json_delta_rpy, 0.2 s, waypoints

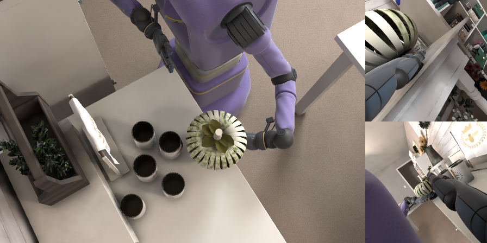R 258 170 121, -70 70 -12, 69 71 15, 26, tips 51 88 63, 26 130 85, 7 130 85. L 258 508 -27, 39 -25 -89, -76 46 -46, 26, tips 51 -88 63, 26 -130 85, 7 -130 85. Camera 589 703 1342, -16 -24 -96, -86 51 1

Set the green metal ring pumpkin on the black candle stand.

{"right": {"position": {"x": 0.1, "y": 0.4, "z": -0.1}, "grip": 0.31, "thumb": {"thumb_x": -0.5, "thumb_y": 0.5, "thumb_z": 0.5}, "index": {"index_x": 0.0, "index_y": -0.5, "index_z": 0.1}, "middle": {"middle_x": 0.0, "middle_y": -0.5, "middle_z": 0.1}}, "left": {"position": {"x": 12.6, "y": 24.4, "z": -0.7}, "rotation": {"roll": 0.0, "pitch": 0.1, "yaw": 0.2}, "grip": 0.31, "thumb": {"thumb_x": 0.1, "thumb_y": -0.6, "thumb_z": 0.4}, "index": {"index_x": 0.0, "index_y": 0.1, "index_z": 0.2}, "middle": {"middle_x": 0.0, "middle_y": 0.1, "middle_z": 0.2}}}
